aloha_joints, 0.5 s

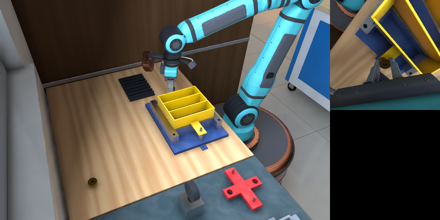R joints 28 -21 129 0 71 23, 388 -175 78, 0 0 -100, 77 63 0, 27. Camera 1054 467 765, -53 -54 -66, -71 70 0
[0.490, -0.359, 2.251, -0.002, 1.242, 0.397, 0.25]

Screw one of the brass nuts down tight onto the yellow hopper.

[0.490, -0.354, 2.251, -0.002, 1.252, 1.648, 0.00]
